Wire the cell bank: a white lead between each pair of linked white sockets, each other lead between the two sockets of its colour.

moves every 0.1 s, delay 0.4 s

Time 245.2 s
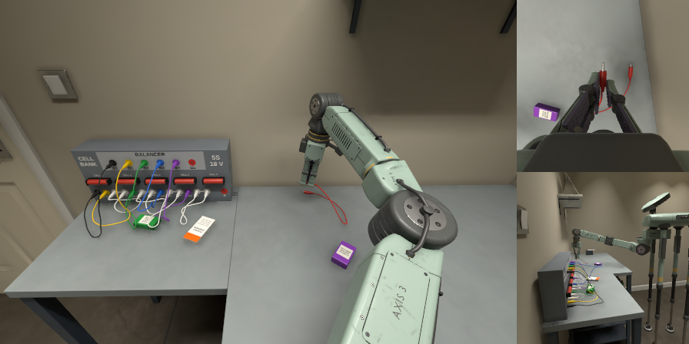C531 R540596400492600504534499594010e567562313

R457501451500520503500e512492483
R454504457500523503500e504491491
R450509469501526503500e496497503
R449517492501529503500e484499518
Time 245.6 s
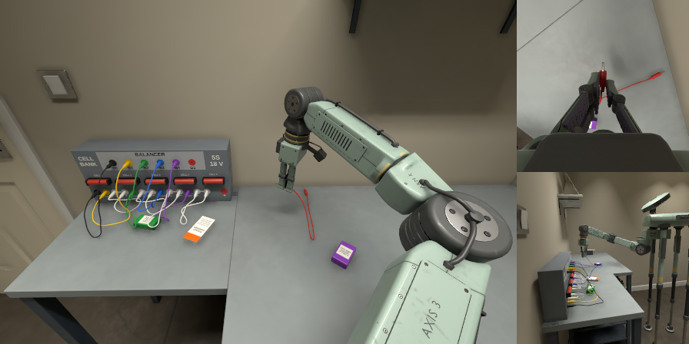C531 R521593381491599507554498584010e575558304

R450524515502531503500e473497528
R454527531502531502500e464496533
R458527536503529501500e461499533
R463525536504525501500e462502530
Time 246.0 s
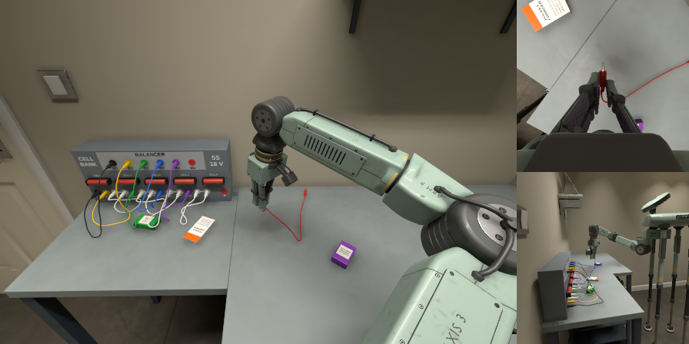C531 R501595365492599512580499560010e574556305

R469522533504521501500e465504525
R481517526502514501500
R490513522501508501500
R497509518
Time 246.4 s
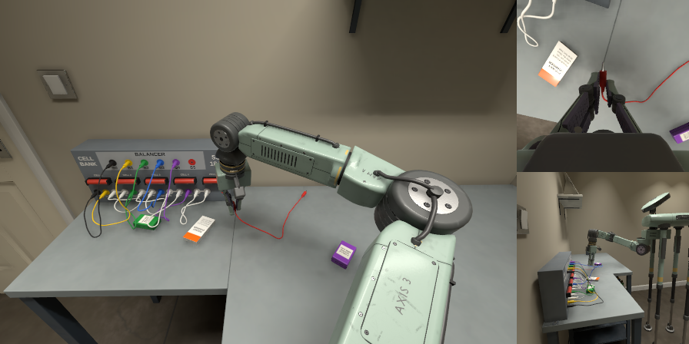C531 R484605375496599517597500525010e561554315

R499506513501501500500
R500504508
hold
hold
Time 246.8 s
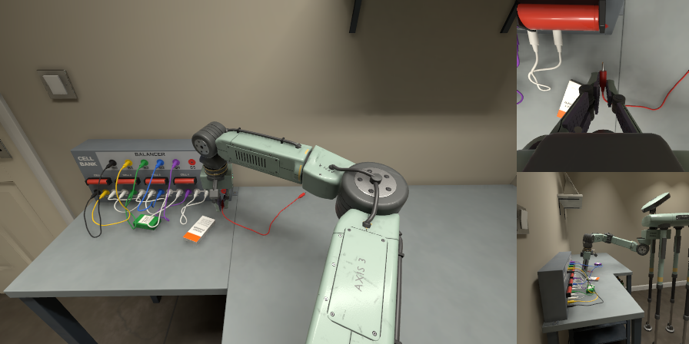C531 R475613387499598520600500503010e550557323

hold
hold
hold
hold
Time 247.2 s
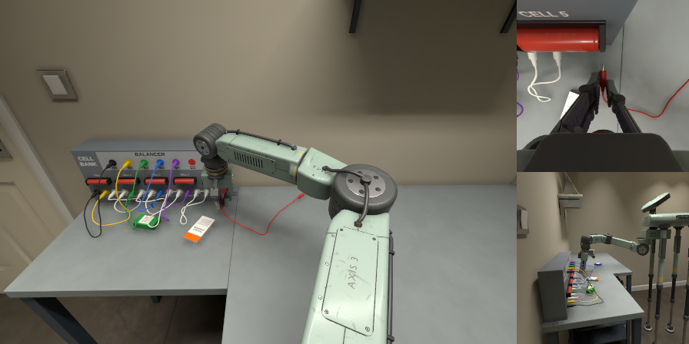C531 R474615390500598521600500502010e548558325

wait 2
R497500510500499500500
R495499519500498500500
R496500521
R499499516501499500500e492499503
R501498509505500500500
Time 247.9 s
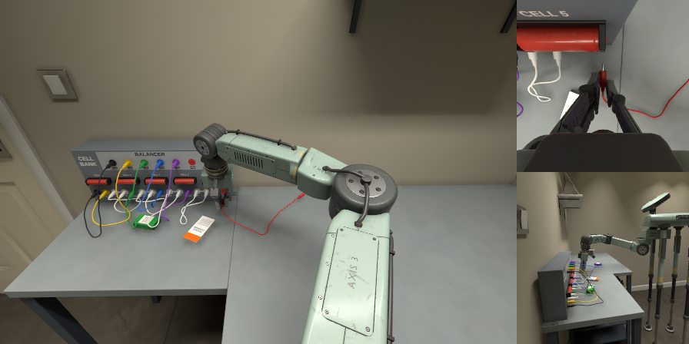C531 R474614392500598521600500502010e547559325

R500497504508500500500
R500496505513500500500
R500496505516500501500
R500499503517500501500
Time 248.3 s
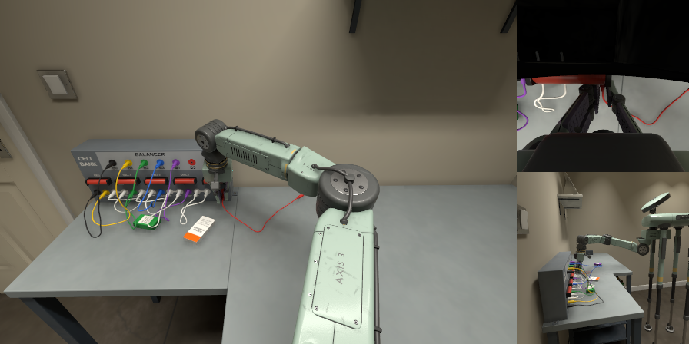C531 R473615398499598520600500504010e543560327

R500500504515500501500
R500500506510500501500e507496495
R500499509506500501500
R500498510
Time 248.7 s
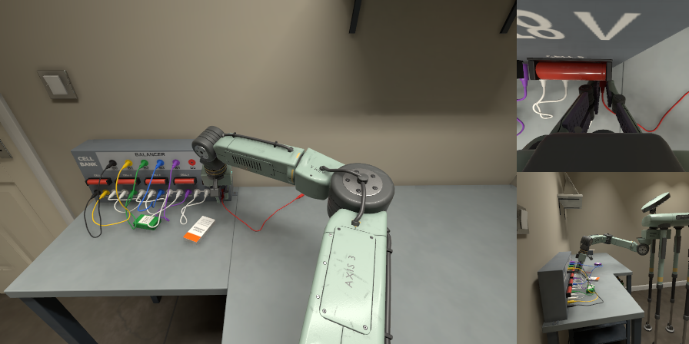C531 R473614399499593537600500504011e547558325

R500498510
hold
R501499506
R501499503
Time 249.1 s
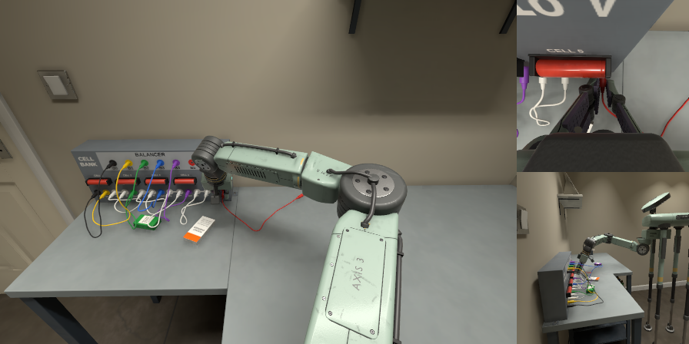C531 R473615400498588547600500504010e550557323

R500499500502500500500
R500499499
hold
R500498499
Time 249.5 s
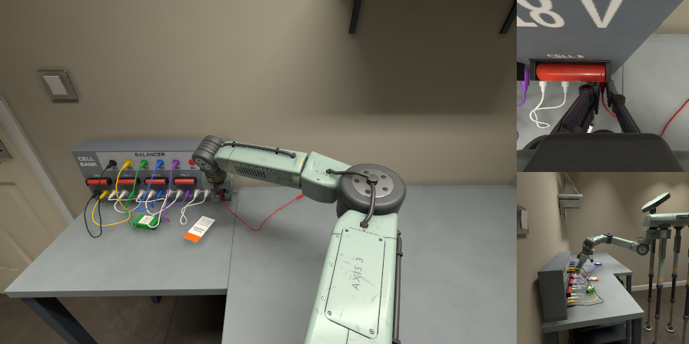C531 R473615401498588547600500504010e550557323

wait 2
R500498499500500500510
hold
R500494495
R501490490500500500504
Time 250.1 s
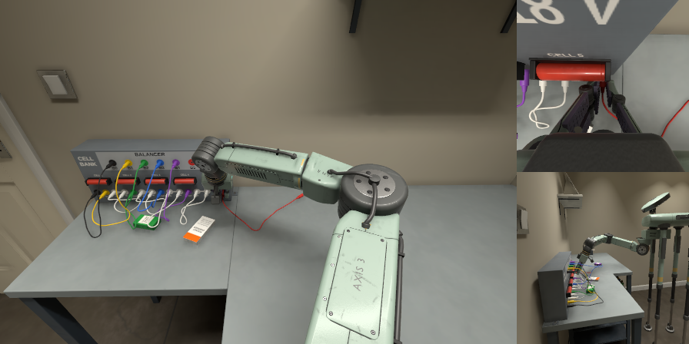C531 R473615400498588548600500504010e551557323

R506484480499502500500
R513481471497505500500e516499490
R526486464495510501500
R538495460492515502500
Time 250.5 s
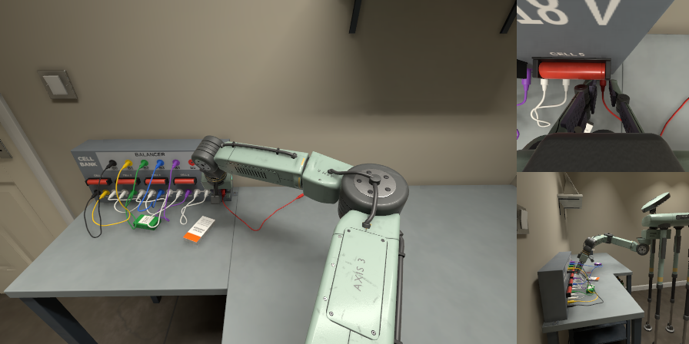C531 R473613399498588548600500504021e552556322

R548499468490520503500e529496476
R554499481489523504500e525498478
R552500509489522504500e513503490
R548501533489521505500e500507503
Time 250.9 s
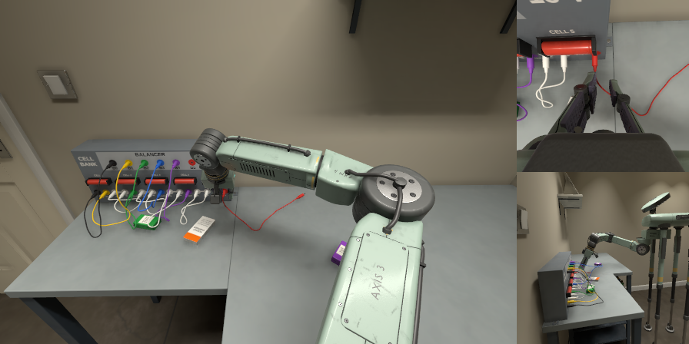C531 R481606386502590544600501493022e561555315

R543501546491518505500e490509513
R542500550493518505500e485510517
R543500547494518505500e482509518
R546500543494518506500e481509517
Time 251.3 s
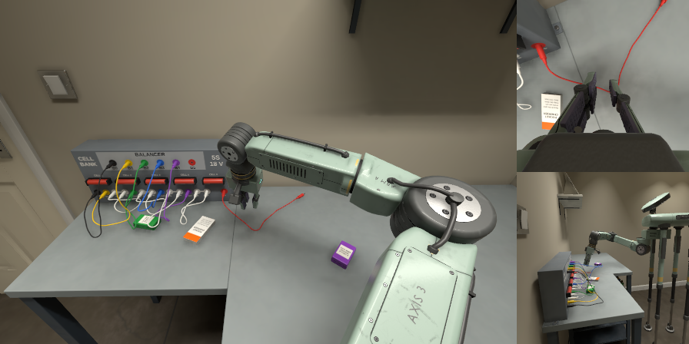C531 R502606384508595529593504463022e568556311

R551500533495517506500e486508513
R550501523496516506500e490503508
R541504514497513505500e493502506
R529507509498509503500
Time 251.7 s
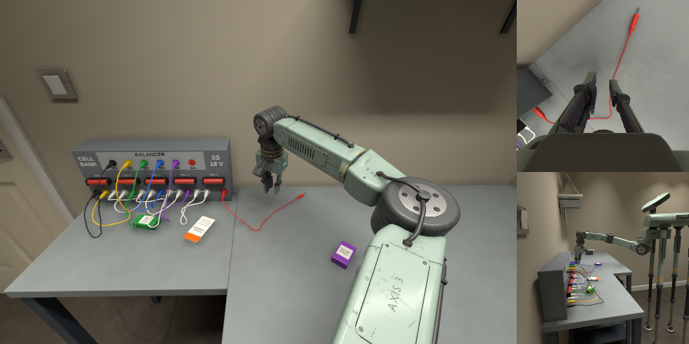C531 R521606404505599515579505439022e560560318

R515511505
R506512502
R501508500
R501503500501501500500
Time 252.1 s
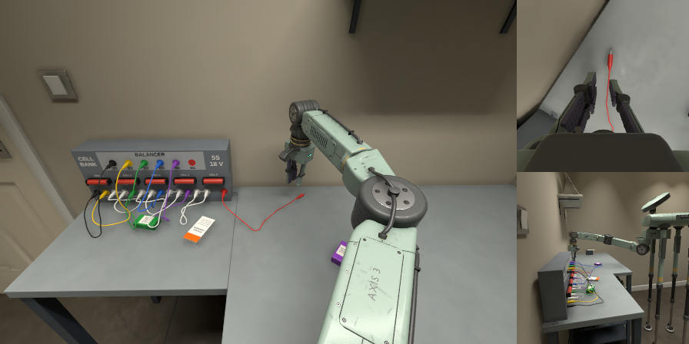C531 R539607413498600508564507423022e556562321

hold
R500500500500500500500
hold
R499501500
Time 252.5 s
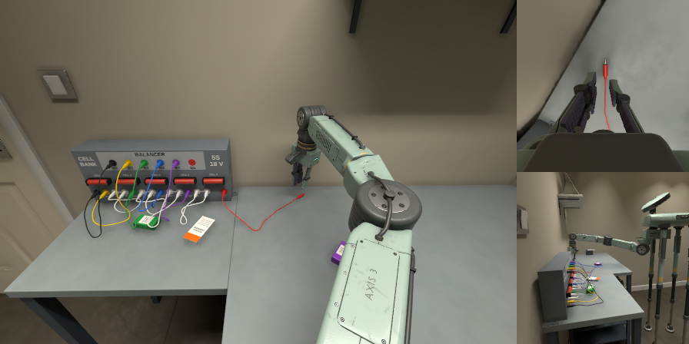C531 R542611414499600507562507422022e557564321

R499507500
R499514499500499500500
R500522498
R500525498500499500500
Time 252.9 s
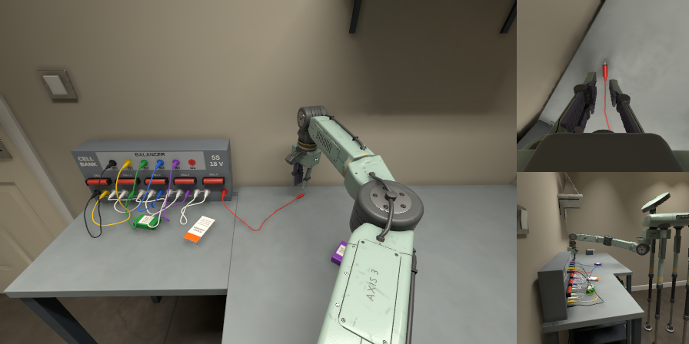C531 R542611414498600508562507422022e557564321

R499524499500499500500
R499517500e503505498
R500509500
hold
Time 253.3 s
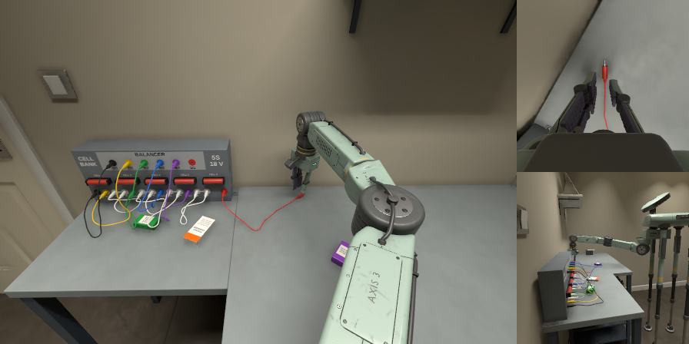C531 R542616413498600508563507422022e559567321

hold
R500500500500500500478
hold
hold
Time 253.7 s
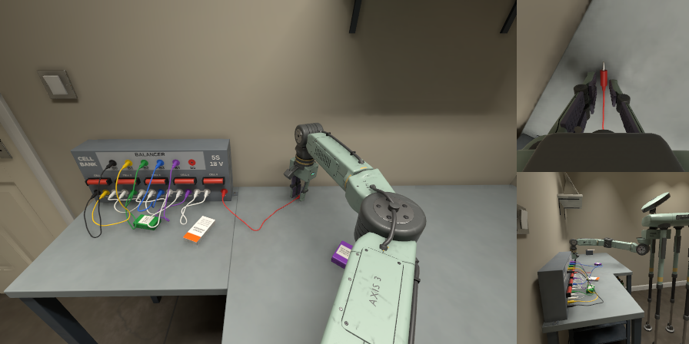C531 R541624413499600508563507423022e560570320

hold
hold
hold
hold
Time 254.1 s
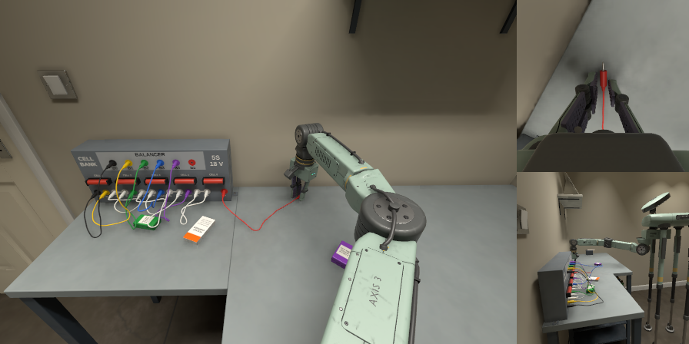C531 R542624413499600508563507423015e561570320

hold
hold
hold
R500494500
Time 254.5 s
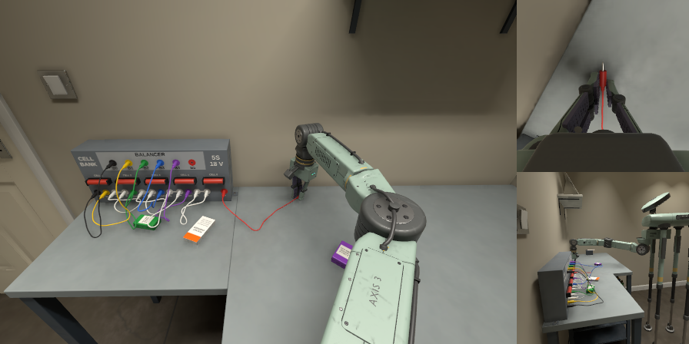C531 R542624413498600508563507423011e561570320

R499486500
R497474499
R493464498
R484455495e491476500
R475451492e488473501
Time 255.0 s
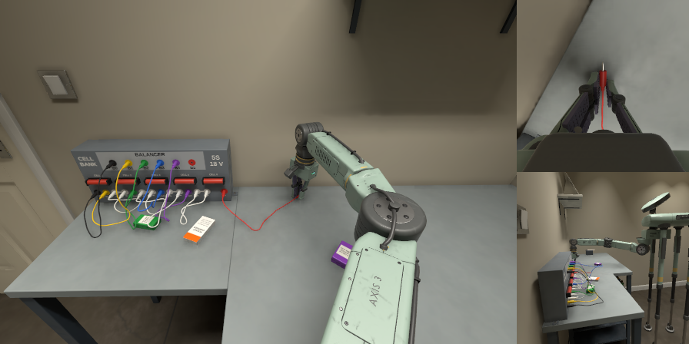C531 R542622413498600508563507423010e560570320

R469449491e485473501
R466448491e482474501
R467449490e480474502
R466451490499499500500e477476501
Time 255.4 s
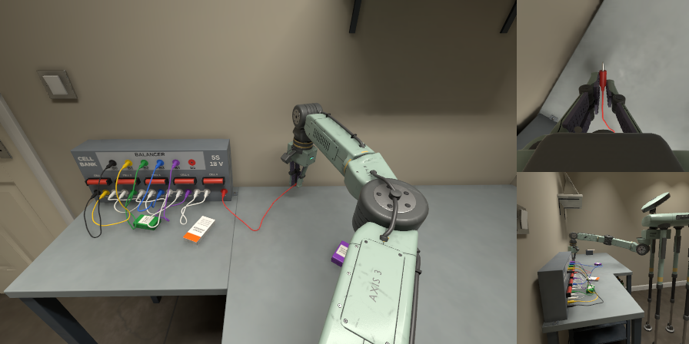C531 R537606412498600508563507423010e558563320

R462455489499495500500e475478502
R455461487499491500500
R449474485500487499500
R444486483500482498500
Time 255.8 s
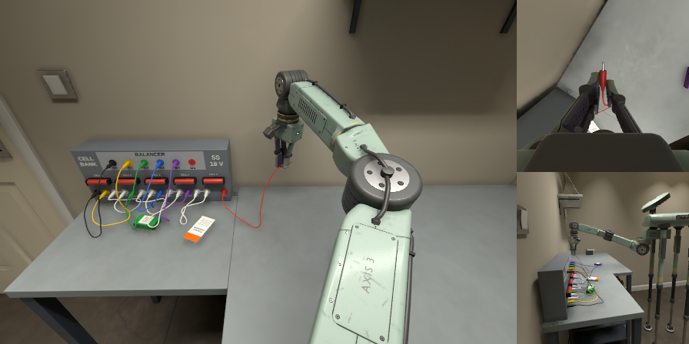C531 R523584407499600508563507423010e551551320

R442495483499479498500e480495505
R441500483499477499500e478496506
R442505483499477499500e478500507
R442510483500477498500e478504508
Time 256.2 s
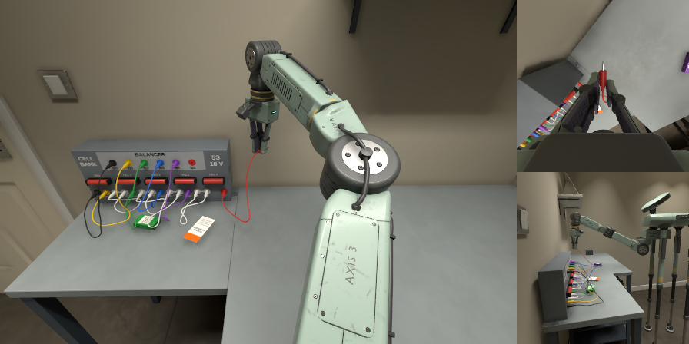C531 R503570401499600507575506434010e541543321

R441515483500477498500e478507508
R445518484500478499500e478508509
R450519486500480499500e478509508
R458518489501483499500e480508507
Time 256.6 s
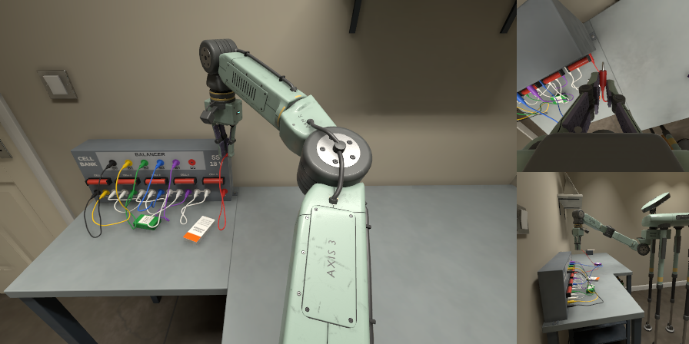C531 R477570394499600506593503462010e532542324

R472515498501488500500
R483513507500493500500
R493510512
R498507511
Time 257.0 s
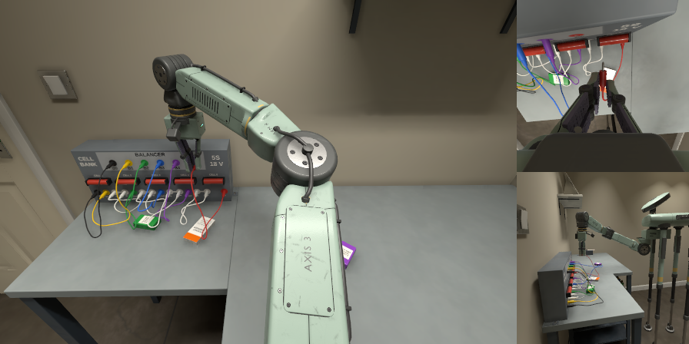C531 R453579386501600507600500495010e520546328

R501503507
R501501503
hold
hold
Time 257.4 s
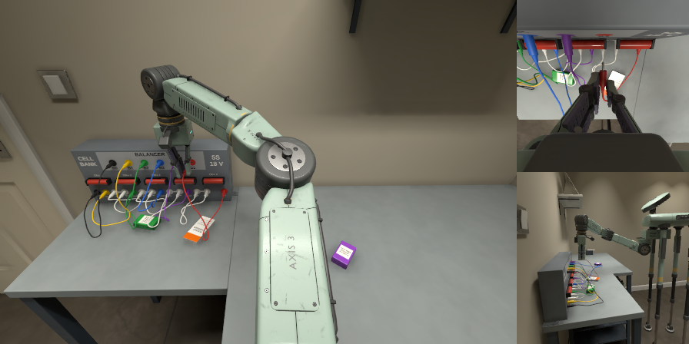C531 R448583389500600506600500502010e515548330

R501500509500498500500
R501500518500497500500
R500500520
R500500516501499500500
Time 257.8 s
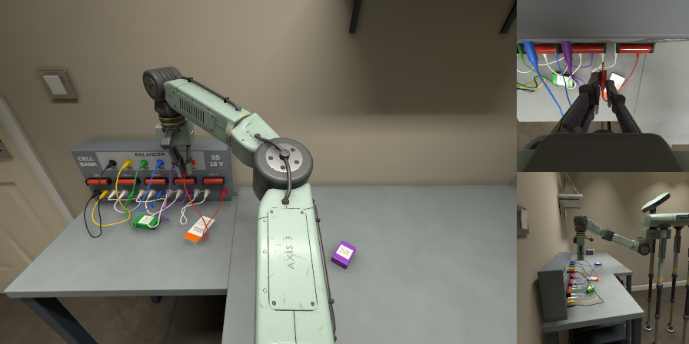C531 R448583391500600507600500502010e514549330

R500499512
R500499509
R500499510
R500499511
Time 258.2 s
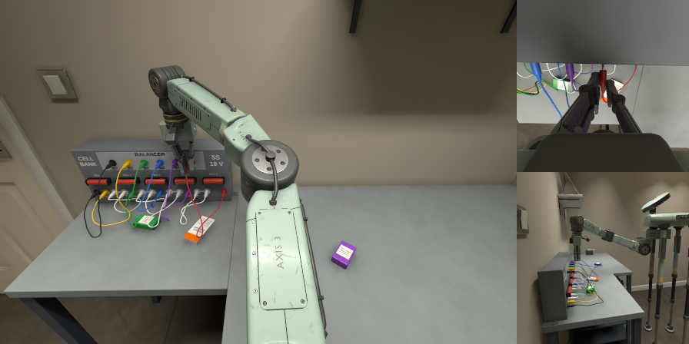C531 R449583397500600506600500504010e508550331

R500499511
R499500510
R500500508
hold
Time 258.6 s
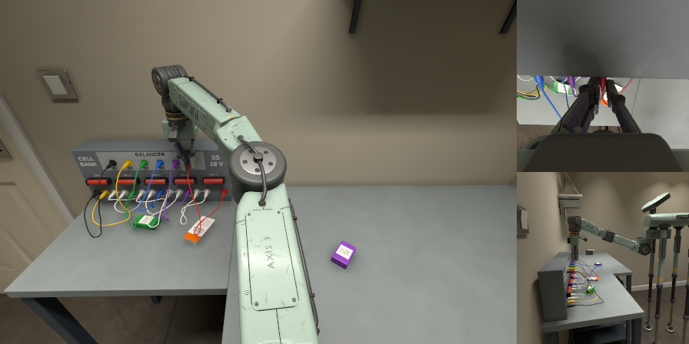C531 R449583400500600505600500505010e504551331

R500500505
R500500502
R500500501
R500499501
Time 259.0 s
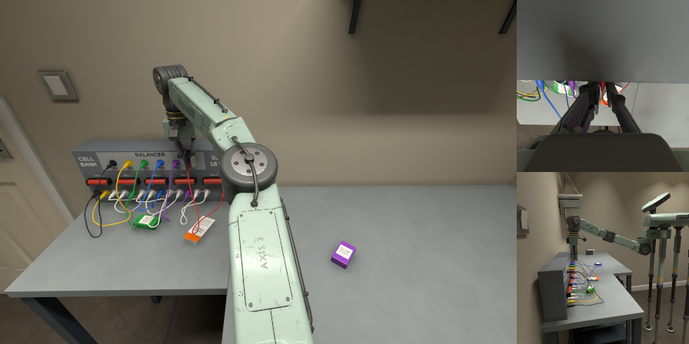C531 R449583402500600505600500505010e500551331

hold
hold
R500499501501500500510
R500498500
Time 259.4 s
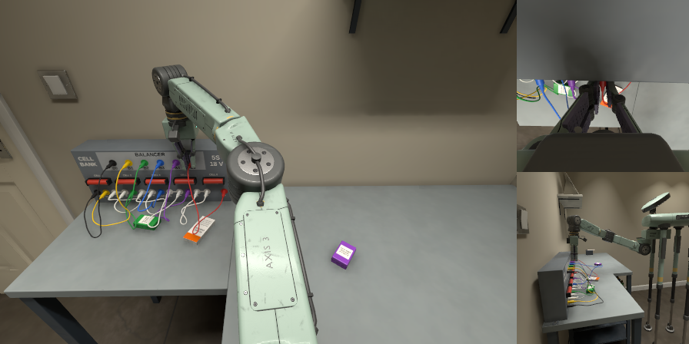C531 R449583401500600506600500505010e503551331

R500492498
R499485494e500489496
R493475485501500500500
R486468475502500500540
R476466463504501500540
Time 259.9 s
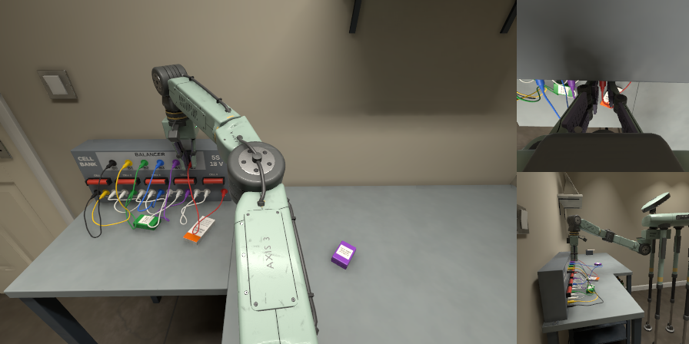C531 R449582401500600507600500505021e503550330

R468469456505502500540e505478488
R467473455505502500540
R471477461504501501540
R478483472502500501532
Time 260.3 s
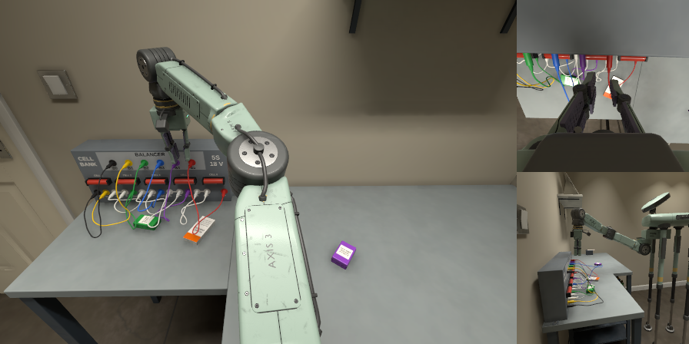C531 R443570391500599511600500504031e504543327

R487490483501500500500
R494496492
hold
hold
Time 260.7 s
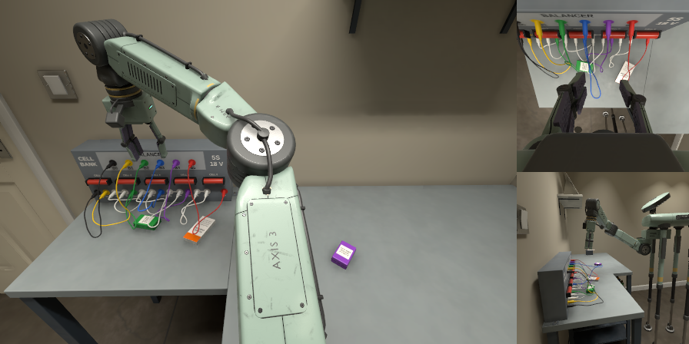C531 R432561375499599517600500503061e504537324

hold
hold
hold
hold
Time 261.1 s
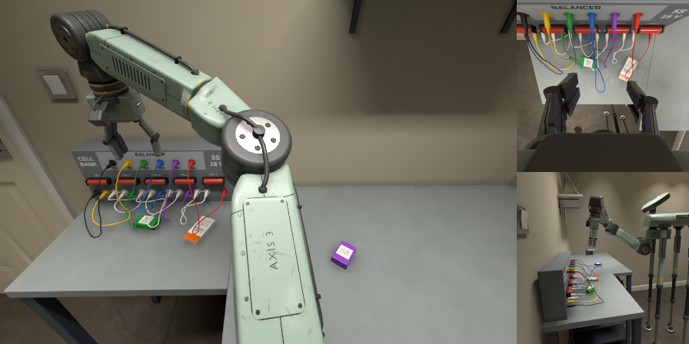C531 R430559372500598517600500502080e503535323

hold
hold
hold
hold
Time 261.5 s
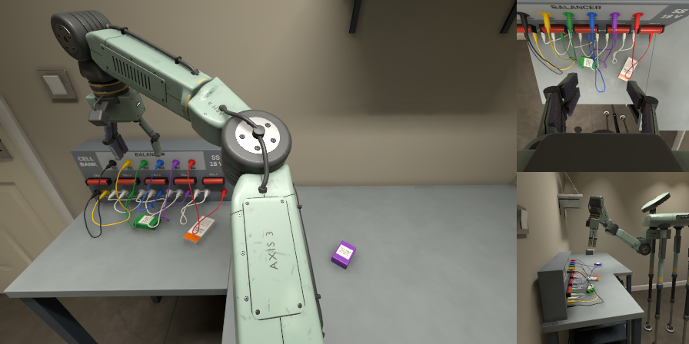C531 R430559372500598517600500502080e503535323

hold
hold
hold
hold
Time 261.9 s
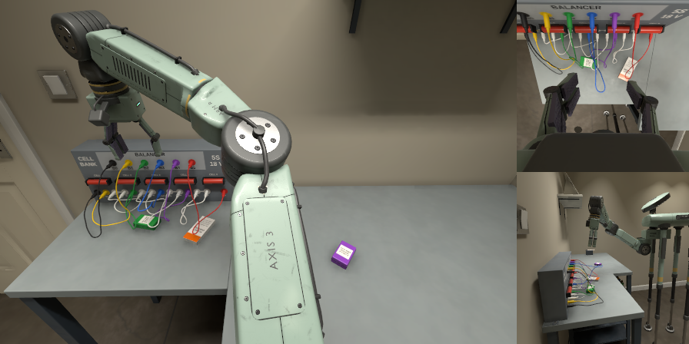C531 R430559372500598517600500502080e503535323

done
